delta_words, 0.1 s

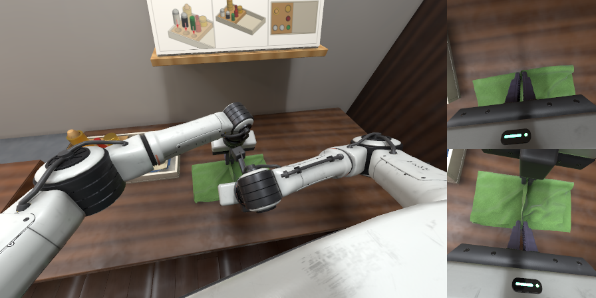R 44 488 240, -7 91 42, 99 0 15, 7. L 22 489 372, -4 97 26, 99 0 16, 7. Base. Head -19 49. Camera 1305, 0 75 66, 100 0 0

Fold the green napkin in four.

R up 10 away 1 tipaway 0 close 2 L up 11 tipaway 0 open 1 B500500500 E501500
